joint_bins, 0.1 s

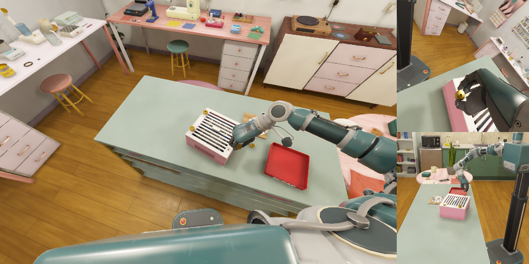R joints 40 72 -61 111 106 -61 -72, 383 -209 163, 1 1 -100, -11 99 1, 19, tips 15 26 124, 24 61 125, 6 59 125, -10 43 57, -22 42 52. Torso joints 821. Base. Head -5 58. Camera 121 -11 728, 53 -4 -85, -9 -100 0

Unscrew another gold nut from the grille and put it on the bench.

125 134 129 126 132 129 123 10 128 128 128 128 128 128 128 128 128 128 128 128 128 128 128 128 128 128 128 128 128
